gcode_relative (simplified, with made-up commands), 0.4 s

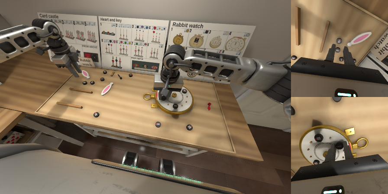R 407 -26 61, 0 0 -100, -9 100 0, 24. L 469 457 90, 0 0 -100, 99 14 0, 26. Base. Head 10 53. Camera 113 13 440, 59 10 -80, 17 -98 0

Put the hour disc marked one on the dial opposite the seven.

T1 G91 G1 X-0.8 Y0.0 Z-10.8 A-0.5 B-0.1 C-0.5 S0.0
